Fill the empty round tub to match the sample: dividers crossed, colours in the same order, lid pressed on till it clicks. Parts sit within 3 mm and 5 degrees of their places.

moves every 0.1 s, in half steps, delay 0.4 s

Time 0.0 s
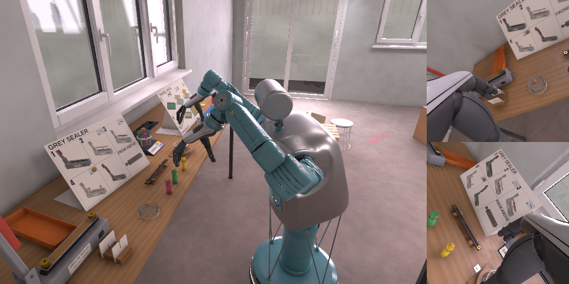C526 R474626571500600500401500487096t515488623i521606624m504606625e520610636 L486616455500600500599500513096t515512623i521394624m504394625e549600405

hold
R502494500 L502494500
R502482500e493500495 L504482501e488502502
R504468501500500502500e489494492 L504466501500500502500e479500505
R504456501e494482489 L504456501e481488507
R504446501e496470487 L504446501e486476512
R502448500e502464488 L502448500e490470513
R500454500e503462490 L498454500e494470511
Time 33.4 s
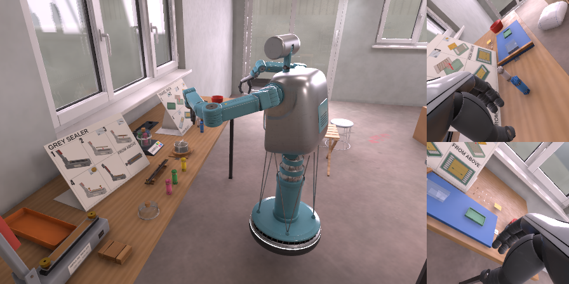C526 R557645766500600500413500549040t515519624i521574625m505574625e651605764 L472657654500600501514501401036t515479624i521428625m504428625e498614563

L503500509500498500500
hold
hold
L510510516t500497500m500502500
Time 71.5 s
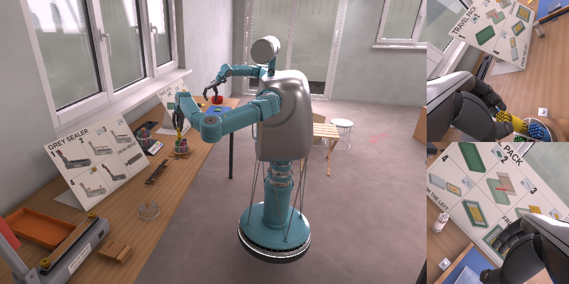C526 R495645723500600500402500517040t515519624i521574625m505574625e584605752 L453652605499600500551500414018t515472624i521438625m504438625e499617521

L498536502494500497500
L500530502
L500522500
L500512500
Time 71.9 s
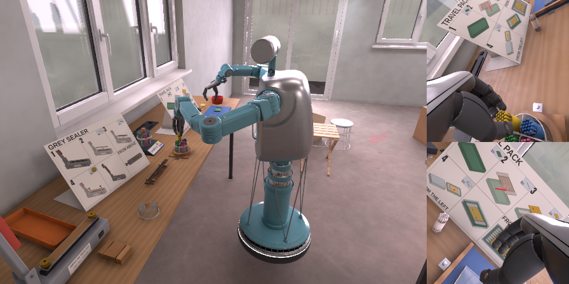C526 R495645723500600500402500517040t515519624i521574625m505574625e584605752 L453659605501600496551496414018t515472624i521438625m504438625e498619523

hold
Lt501493498i499503499
Lt501492498i499504499m500504499
Lt500493498i500503499m500503499
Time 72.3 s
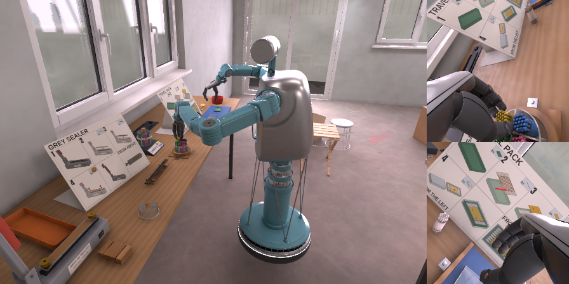C526 R495645723500600500402500517040t515519624i521574625m505574625e584605752 L453665605502600495551494414018t515472624i521438625m504438625e498620524

Lt500498500i500501500m500501500
Lt500501500i501500500m500499500
Lt500502500i500499500m500498500
Lt500502500i500498500m500498500
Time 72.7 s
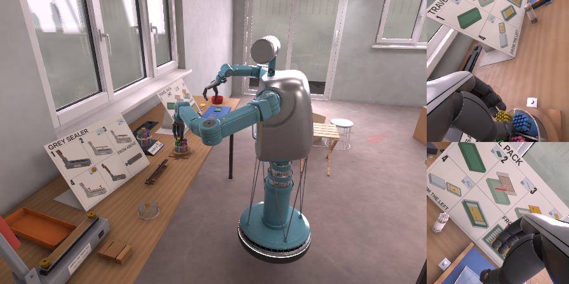C526 R495645723500600500402500517040t515519624i521574625m505574625e584605752 L453665605502600494551494414018t516471624i521438625m504438626e498620524

Lt500502500i500498500
L500498500t500502500
L500480500
L501458496t500504501i500498500m500498500
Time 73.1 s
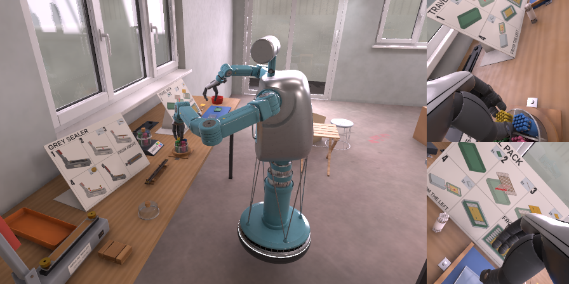C526 R495645723500600500402500517040t515519624i521574625m505574625e584605752 L453665605502600494551494414020t516472624i522437625m504437626e498620524

L497444477504500501500t500505500i500494500m500493499
L496444459506500503500t500503500
L495460451508500503500m500495500
L495478455508500501500
